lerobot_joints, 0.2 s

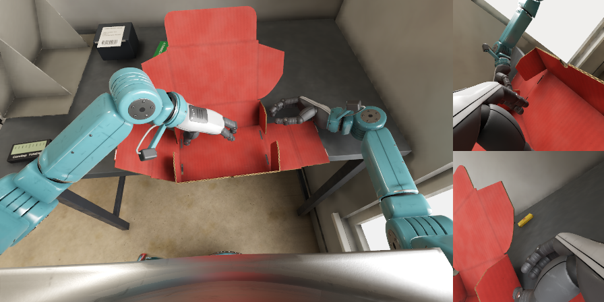R joints 22 21 -4 76 93 -65 9, 510 -161 893, -17 96 -22, 98 14 -17, 25, tips 16 30 122, 22 69 124, 4 71 124. L joints 42 25 -48 115 51 -77 -28, 425 29 923, 24 1 -97, -9 100 -1, 96, tips 18 7 124, 21 -105 124, 5 -102 126. Torso joints 329. Base. Camera 127 -3 1368, 50 -2 -86, -4 -100 0
{"right_j1.pos": 21.7, "right_j2.pos": 21.2, "right_j3.pos": -4.0, "right_j4.pos": 75.7, "right_j5.pos": 93.2, "right_j6.pos": -64.9, "right_j7.pos": 8.9, "right_grip.pos": 26, "right_thumb_x.pos": 15.7, "right_thumb_y.pos": 30.4, "right_thumb_z.pos": 122.4, "right_index_x.pos": 21.7, "right_index_y.pos": 69.5, "right_index_z.pos": 124.2, "right_middle_x.pos": 4.3, "right_middle_y.pos": 70.9, "right_middle_z.pos": 124.1, "left_j1.pos": 42.0, "left_j2.pos": 24.9, "left_j3.pos": -47.8, "left_j4.pos": 115.3, "left_j5.pos": 51.2, "left_j6.pos": -76.5, "left_j7.pos": -27.7, "left_grip.pos": 100, "left_thumb_x.pos": 17.8, "left_thumb_y.pos": 7.3, "left_thumb_z.pos": 124.2, "left_index_x.pos": 21.2, "left_index_y.pos": -105.2, "left_index_z.pos": 124.4, "left_middle_x.pos": 4.7, "left_middle_y.pos": -102.2, "left_middle_z.pos": 125.8, "t1.pos": 328.7, "forward.pos": 0.0, "left.pos": 0.0, "turn_left.pos": 0.0}

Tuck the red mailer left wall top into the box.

{"right_j1.pos": 14.3, "right_j2.pos": 24.2, "right_j3.pos": -0.1, "right_j4.pos": 83.6, "right_j5.pos": 96.9, "right_j6.pos": -63.2, "right_j7.pos": 6.6, "right_grip.pos": 44, "right_thumb_x.pos": 15.2, "right_thumb_y.pos": 19.4, "right_thumb_z.pos": 123.8, "right_index_x.pos": 20.7, "right_index_y.pos": 76.9, "right_index_z.pos": 125.2, "right_middle_x.pos": 4.3, "right_middle_y.pos": 76.8, "right_middle_z.pos": 125.0, "left_j1.pos": 42.4, "left_j2.pos": 27.4, "left_j3.pos": -42.2, "left_j4.pos": 119.9, "left_j5.pos": 56.4, "left_j6.pos": -78.5, "left_j7.pos": -22.9, "left_grip.pos": 100, "left_thumb_x.pos": 16.1, "left_thumb_y.pos": 8.4, "left_thumb_z.pos": 124.3, "left_index_x.pos": 21.2, "left_index_y.pos": -102.4, "left_index_z.pos": 125.5, "left_middle_x.pos": 4.5, "left_middle_y.pos": -102.9, "left_middle_z.pos": 125.1, "t1.pos": 329.0, "forward.pos": 0.0, "left.pos": 0.0, "turn_left.pos": 0.0}
